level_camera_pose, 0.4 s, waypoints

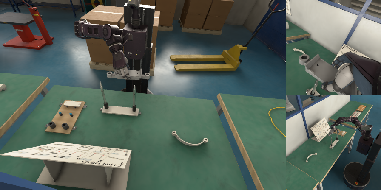R -50 398 509, 34 94 3, 8 0 -100, 45, tips 16 6 105, 18 63 106, 3 63 105, -8 34 55, -18 32 50. Base. Camera 741, 4 73 68, 100 -6 0
R487600377534594503508500400045t500500500i500500500m500500500r500500500l500500500 B500500500

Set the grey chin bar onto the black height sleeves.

R471608380534594500498501400030t500518498i500491499m500492498r500500499
